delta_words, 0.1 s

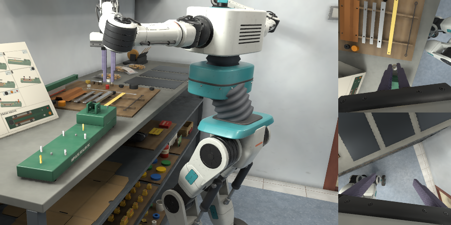R 249 230 1913, 0 100 0, 74 0 67, 128. L -211 282 1273, 0 100 1, 100 0 9, 16. Base. Camera 428, 2 30 95, 100 -5 0

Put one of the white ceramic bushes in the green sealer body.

R right 0 tipaway 0 L left 8 up 5 near 52 cw 1 close 16 B500500500
